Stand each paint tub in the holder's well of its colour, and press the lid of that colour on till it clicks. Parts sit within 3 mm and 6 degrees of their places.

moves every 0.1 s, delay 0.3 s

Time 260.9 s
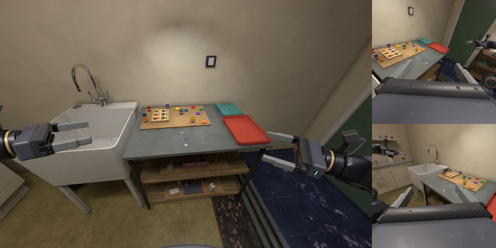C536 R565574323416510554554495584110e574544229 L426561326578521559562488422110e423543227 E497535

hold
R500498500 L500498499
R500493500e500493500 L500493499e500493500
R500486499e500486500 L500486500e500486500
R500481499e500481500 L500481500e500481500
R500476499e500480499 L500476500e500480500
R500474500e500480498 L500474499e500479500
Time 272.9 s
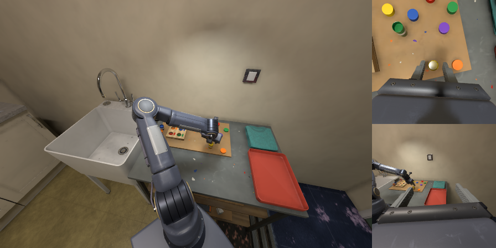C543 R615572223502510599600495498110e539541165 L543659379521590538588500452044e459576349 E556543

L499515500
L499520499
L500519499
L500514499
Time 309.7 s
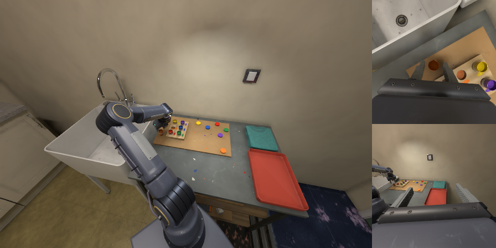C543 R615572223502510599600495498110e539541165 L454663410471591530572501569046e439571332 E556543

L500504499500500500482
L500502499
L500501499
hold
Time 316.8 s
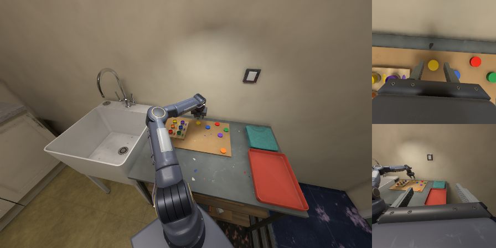C543 R615571222502510599600495498110e539541165 L526659439510591540597500477051e466594360 E556543

L500528499
L500532499
L500525499
L500515499
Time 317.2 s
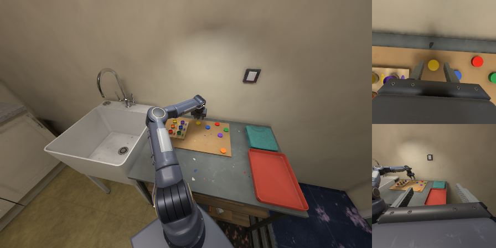C543 R615571222502510599600495498110e539541165 L527665439510591540597500477051e466597361 E556543

L500505499501500500460
L500501499501500500460
L499500499500500500460
hold
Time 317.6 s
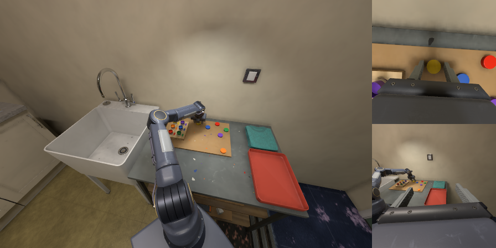C543 R615571222502510599600495498110e539541165 L527673439510591541597500477051e466601362 E556543

L500499499
L500499499500500500460
hold
hold
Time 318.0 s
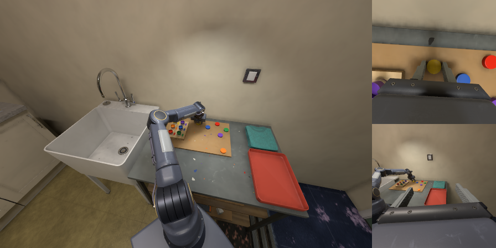C543 R615571222502510599600495498110e539541165 L527673439510591540597500477036e466601362 E556543

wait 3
L497486498e496496498
L492474496
L480469493502498500500
L466471490505496500500
L456479487507494499500
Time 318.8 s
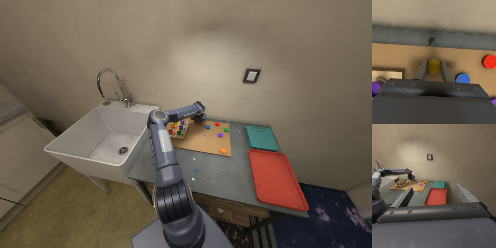C543 R615571222502510599600495498110e539541165 L526669438510591540597500477036e464598361 E556543

L452489486507493499500
L450494486508493499500e466480471
L450495486508493499500
L451496486508493499500
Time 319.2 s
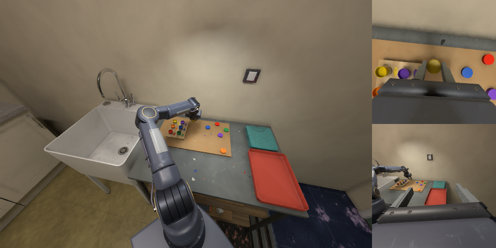C543 R615572223502510599600495498110e539541165 L511659434507587548599501484036e451587351 E556543

L454496486507494499500
L462497488505496499500
L475498492503497500500e489494484
L485499495
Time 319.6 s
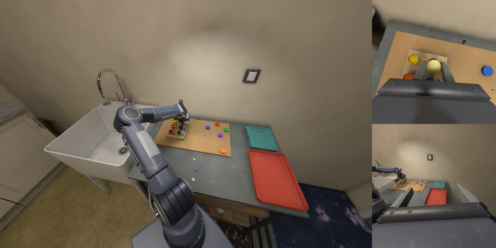C543 R615572223502510599600495498110e540541165 L489658429503581559600500494036e440578338 E556543

L492500497501499500500
L498499499
hold
hold
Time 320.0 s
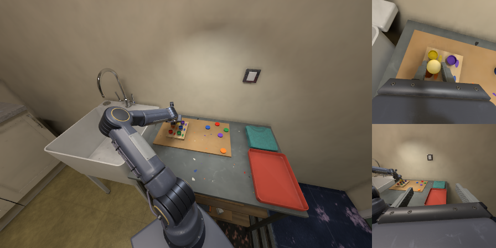C543 R615572223502510599600495498110e540541165 L479657426501578562600500498036e436576333 E556543

hold
hold
hold
L500500500
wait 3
L501501509
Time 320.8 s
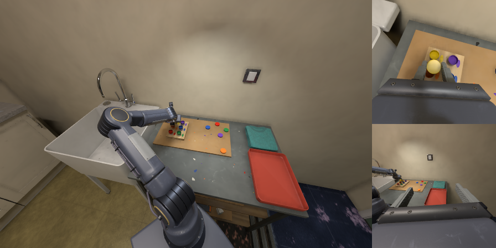C543 R615572223502510599600495498110e540541165 L479657426501578562600500498036e436576333 E556543

L501503518
L501507519
L500508514
L500506510
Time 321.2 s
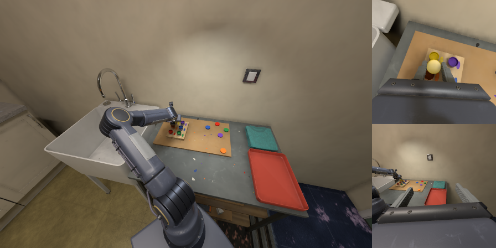C543 R615572223502510599600495498110e539541165 L479658430501578562600500498036e437579336 E556543

L500503507
L500501505
L500500504499500500500
L500501502494500500500
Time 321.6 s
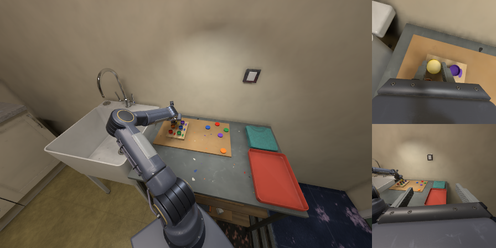C543 R615572222502510599600495498110e540541165 L479661435501578562600500498036e438583339 E556543

L500501501488500500500
L500502500485500500500
L501503500485500500500
L501504499490500500500
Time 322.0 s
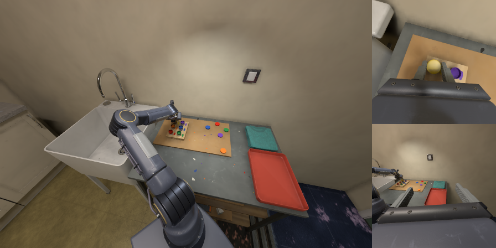C543 R615572223502510599600495498110e540541165 L479662436501584555600500498036e439586342 E556543

L501503498
hold
hold
hold
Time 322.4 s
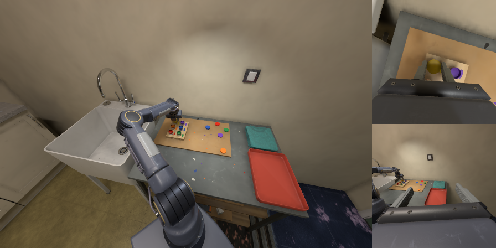C543 R615572222502510599600495498110e539541165 L479664436501591542600500498036e442590346 E556543

L499500499499500500510
L499500499499500500509
hold
hold
L501497500
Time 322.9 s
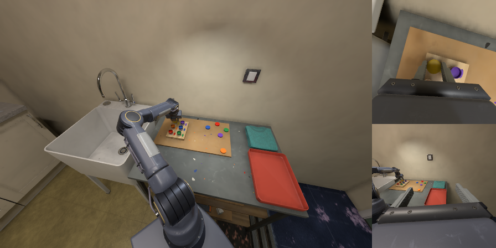C543 R615572223502510599600495498110e539541165 L479664436501591541600500498036e442590346 E556543

L501491501
L501485503
L501487502
hold
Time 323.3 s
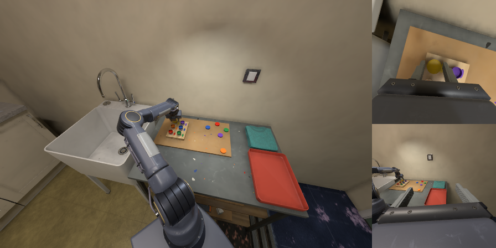C543 R615572222502510599600495498110e540541165 L479664436501591541600500498045e442589346 E556543

hold
L500499500501500500471
hold
hold
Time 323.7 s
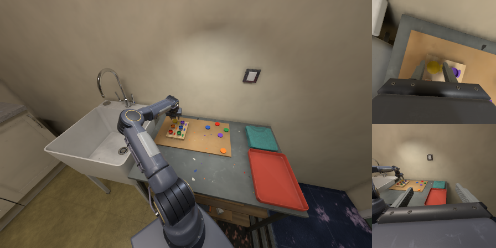C543 R615572222502510599600495498110e539541165 L479660437501591541600500498045e442588346 E556543

hold
hold
hold
hold
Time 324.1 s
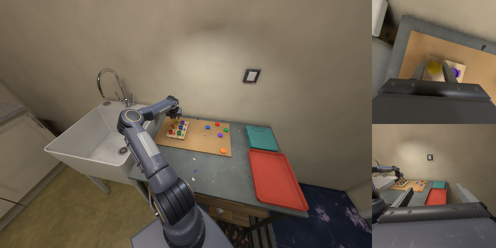C543 R615572222502510599600495498110e539541165 L480660437501591542600500498030e442588346 E556543

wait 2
L500503499
L500508499
L500512499
L500514498
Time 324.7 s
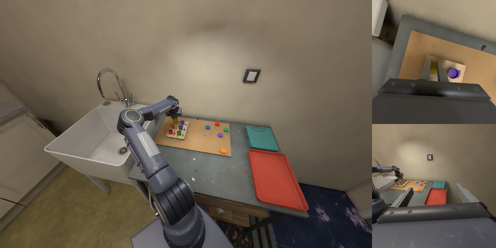C543 R615572222502510599600495498110e539541165 L479660437501591542600500498016e442588346 E556543

L500518498499500500500
L500521498
hold
hold
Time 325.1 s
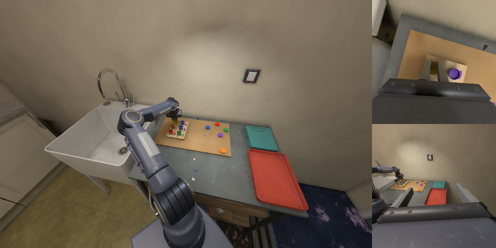C543 R615572223502510599600495498110e540541166 L480662438501590544600500498016e442589347 E556543

hold
L500509498
L502497498497500500535e500501500
L513489497498501500500
L527483495499503499500
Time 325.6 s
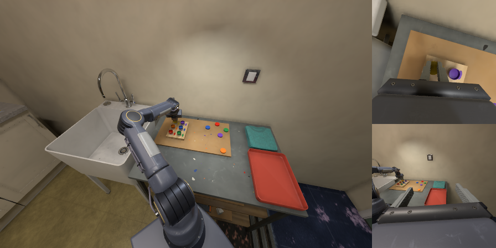C543 R615572223502510599600495498110e540541166 L480662438501590544600500498016e442589347 E556543

L540485492499505500500
L549493491499507500500
L552499492500508500500
L553501492500509500500
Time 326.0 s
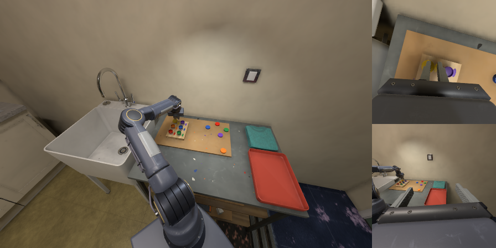C543 R615571223502510599600495498110e539541165 L487657436502591542600500495016e446586348 E556543

L552502491500509500500
L552502491499509500500
L551501491499509500500
L551501492500509500500e524510514
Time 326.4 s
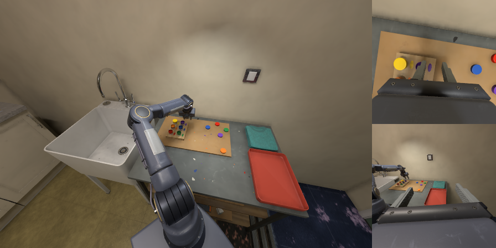C543 R615571222502510599600495498110e539541165 L510657432507591540598500483051e455587353 E556543

L549501492500508500500
L542501493500506500500
L531500494500504499500
L519499496500502499500
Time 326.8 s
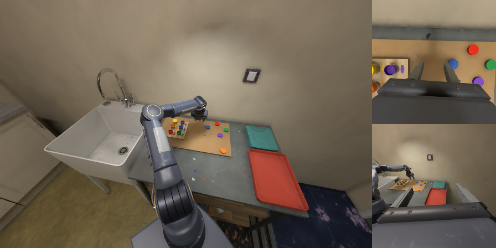C543 R615572222502510599600495498110e539541165 L533659429512592538595500470051e466591359 E556543

L508499498
hold
hold
hold
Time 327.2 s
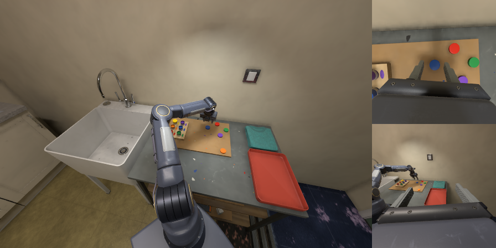C543 R615572222502510599600495498110e539541165 L544659427514592537594500465051e472593361 E556543

hold
hold
L499499498
hold
L499498499
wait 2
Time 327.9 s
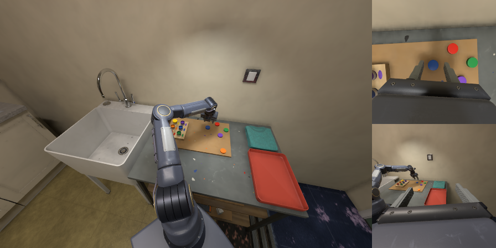C543 R615572222502510599600495498110e539541165 L545659426514592537594500465051e472592361 E556543

L500515499
L500530499
L500532499
L499524499
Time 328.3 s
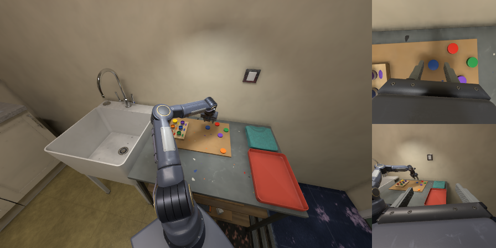C543 R615572223502510599600495498110e539541165 L544659427514592538594500465051e472593362 E556543

L499515498
L499506499500500500460
L500501499500500500460
L500500499500500500460
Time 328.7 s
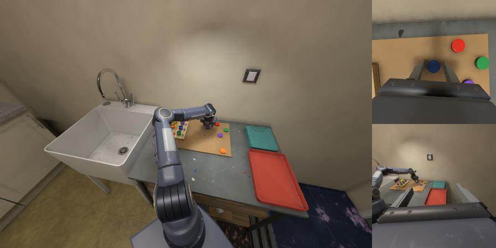C543 R615572222502510599600495498110e539541165 L544672426514592537594500465051e473599363 E556543

L499500499
L499499499500500500460
L499499499500500500490
L499499499500500500490
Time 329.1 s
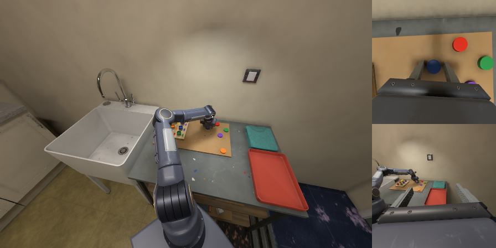C543 R615572222502510599600495498110e539541165 L545673426514592537594500465038e473599363 E556543

L500499499500500500490
hold
hold
hold
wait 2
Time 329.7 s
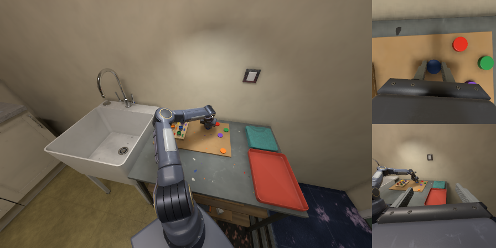C543 R615572222502510599600495498110e539541165 L545673426514592537594500465036e473599363 E556543

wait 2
L496488498
L490477496501500500500e488489494
L478473492502498500500
L466477488504496499500
L459483485505495499500
L455490484506494499500
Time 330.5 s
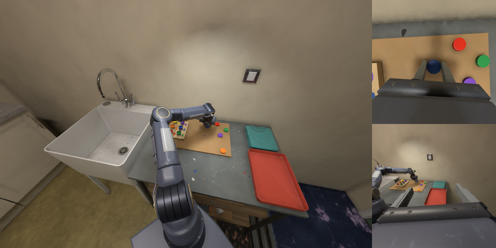C543 R615572222502510599600495498110e539541165 L540666425514591539594500466036e468594361 E556543

L454493484506493498500
L454494484506493498500e470477470
L452494483507493499500e472478468
L454494484507493499500
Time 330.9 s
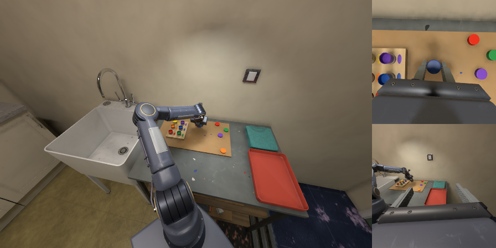C543 R615572223502510599600495498110e539541165 L521661419512587548597501474036e454582350 E556543

L455494484506494499500
L458495485505495499500
L468497488503496499500e488487476
L478498492502498499500
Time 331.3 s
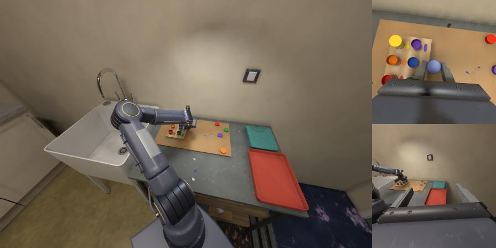C543 R615571223502510599600495498110e539541165 L501658412508582557599501484036e443571336 E556543

L487498496501499500500
L494498498
L497499499
hold
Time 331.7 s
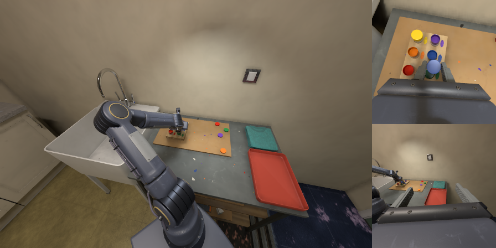C543 R615572223502510599600495498110e540541165 L491657409507579560599500488036e440567328 E556543

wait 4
L501500500
hold
hold
hold
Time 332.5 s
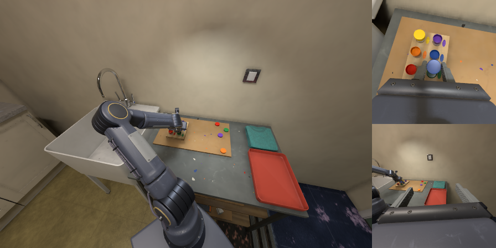C543 R615572223502510599600495498110e539541165 L490657408507579560599500488036e440567327 E556543

L501501509
L502504518
L502507518
L502508515
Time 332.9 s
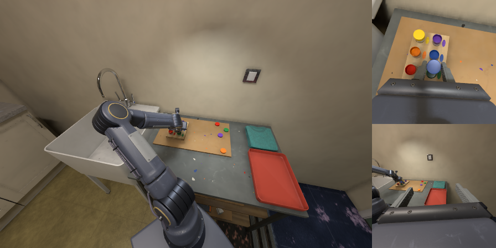C543 R615572223502510599600495498110e539541165 L490658410507579560599500488036e440568329 E556543

L501506511
L501504507
L501502505
L500500503
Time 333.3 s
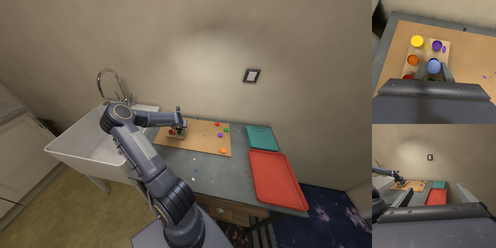C543 R615572222502510599600495498110e539541165 L491661417507580560599500488036e440573334 E556543

L499500502494499501500
L500502501488499501500
L501502501485500501500
L501503500484500501500
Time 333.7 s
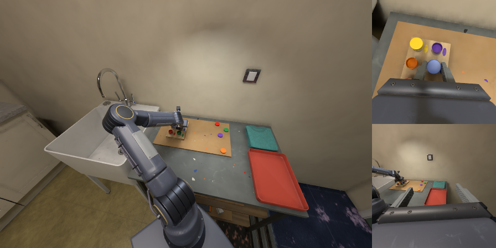C543 R615572223502510599600495498110e540541165 L491662419506581558599501489036e441575336 E556543

L501503498489501501500
L501503498
L500502498
hold
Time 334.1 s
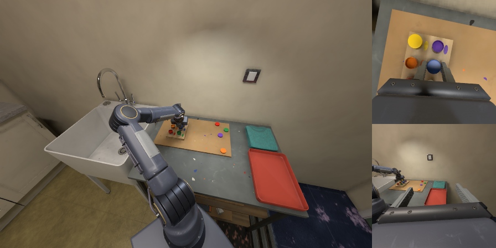C543 R615572222502510599600495498110e539541165 L491663419505592540599500488036e442579340 E556543

hold
hold
L500500499500500500510
L500500499500500500509
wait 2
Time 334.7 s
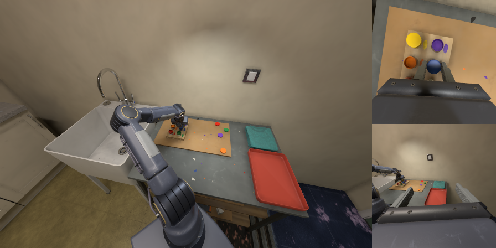C543 R615572223502510599600495498110e539541165 L491664419505592540599500488036e442579341 E556543

L500495501
L500487503
L500486503
L500492501
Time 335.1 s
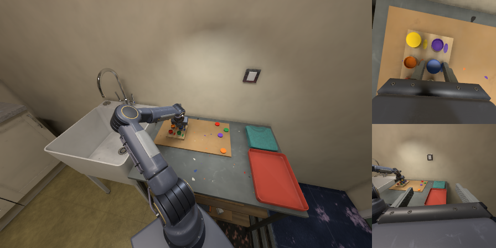C543 R615572223502510599600495498110e539541165 L491664419505592540599500488045e442579341 E556543

hold
L500498499
L500499499500499500471
L500499499
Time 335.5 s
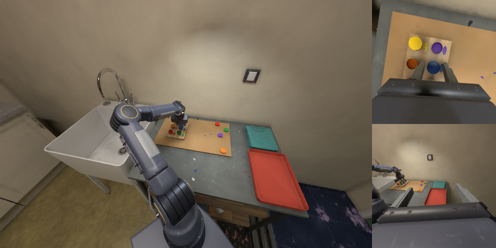C543 R615572223502510599600495498110e539541165 L491660420505592540599500488045e443578340 E556543

hold
hold
hold
hold
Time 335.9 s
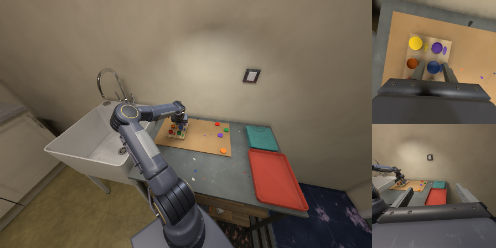C543 R615572223502510599600495498110e539541165 L491660420504592540599500489037e443577340 E556543

L500500499
L500504499
L500508499
L500512499e497509504
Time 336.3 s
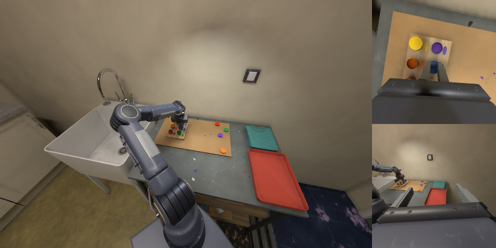C543 R615572223502510599600495498110e539541165 L491660420504592540599500489016e443577340 E556543

L500514499
L499518499
L500521499
L499522498
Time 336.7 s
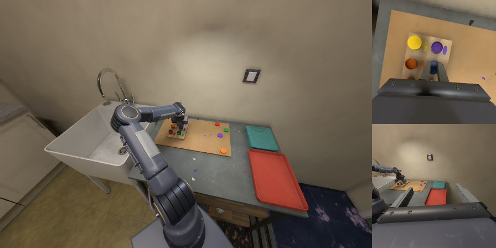C543 R615572223502510599600495498110e540541166 L492662421504591541599500489016e442579342 E556543

hold
hold
L499509499
L501497499497500499535
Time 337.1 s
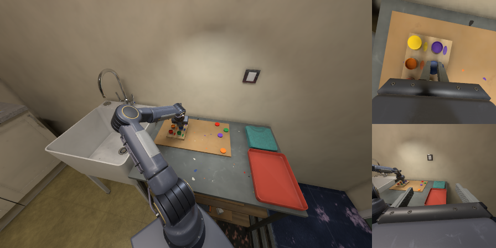C543 R615572223502510599600495498110e540541167 L492662421504590542599501489016e443579342 E556543

L512489502498501499500
L526483506500502500500
L539486508500504500500
L546493510500506500500
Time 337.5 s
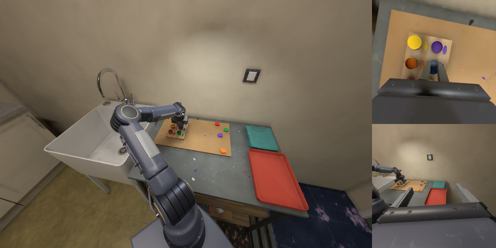C543 R615571222502510599600495498110e540541165 L494660420505592540599500488016e444578341 E556543

L550499511501507500500e524515524
L550501511501507500500e525518524
L551501511501508499500
L551500511501508499500
